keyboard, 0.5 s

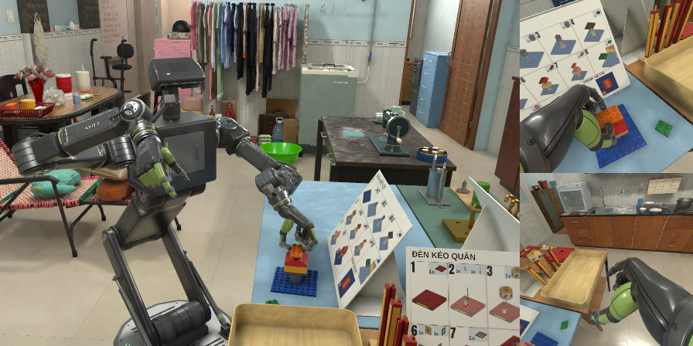R -178 387 995, 64 76 -9, -14 0 -99, 54, tips 15 0 124, 14 94 125, 7 43 74, -10 40 66, -21 39 60. L 123 640 1146, -8 92 -38, -98 0 21, 16, tips 17 -25 107, 18 -67 108, 6 -45 62, -10 -43 56, -22 -42 50. Base. Camera 739, 1 33 94, 100 -3 0

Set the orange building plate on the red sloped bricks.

R> x1 L> d1 f4 s1 k1 x15
